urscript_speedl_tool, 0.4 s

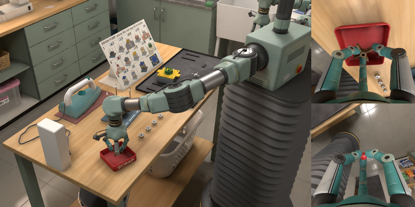R 602 834 1877, 0 100 0, 100 0 8, 9, tips 0 -12 147, 12 7 146, -11 6 146. L -167 1008 1098, 0 100 0, -90 0 43, 24, tips 0 32 147, 12 -7 146, -11 -7 145. Base. Camera 1060, 0 57 82, 100 0 0

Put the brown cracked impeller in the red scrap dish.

speedl(in_tool([0.000, -0.001, 0.000, 0.00, 0.00, 0.00]), a=5) # right
rq_move(255) # right
set_thumb([0.000, 0.000, 0.000]) # right
set_index([0.000, 0.000, 0.000]) # right
set_middle([0.000, 0.000, 0.000]) # right
speedl(in_tool([0.000, 0.001, 0.049, 0.01, 0.00, -0.02]), a=5) # left
rq_move(238) # left
set_thumb([0.000, 0.027, 0.010]) # left
set_index([0.008, -0.017, 0.006]) # left
set_middle([-0.008, -0.018, 0.007]) # left
set_base([0.000, 0.000, 0.000])
